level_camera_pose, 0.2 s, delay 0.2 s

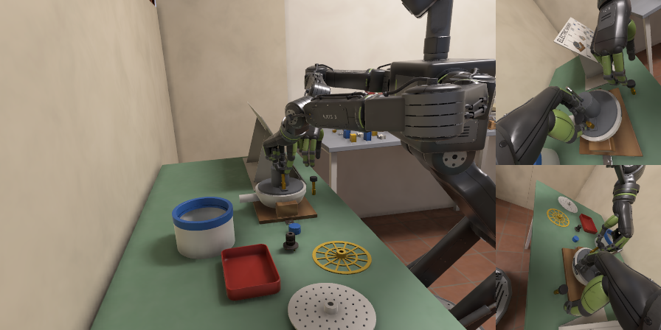R 191 330 1037, 0 100 0, -48 0 -88, 68, tips 15 5 124, 24 89 126, 6 89 126, -10 40 66, -22 39 59. L 81 312 911, -2 99 13, 44 13 -89, 16, tips 14 -32 124, 24 -62 126, 6 -64 127, -10 -43 56, -22 -42 51. Base. Camera 457, -2 31 95, 100 7 0
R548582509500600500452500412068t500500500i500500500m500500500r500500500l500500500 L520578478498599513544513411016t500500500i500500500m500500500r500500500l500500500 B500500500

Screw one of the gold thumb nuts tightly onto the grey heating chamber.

R548583509500600500452500412068i500499500l500500499 L520579477496597522482521404001t501482494i498512496m499514493
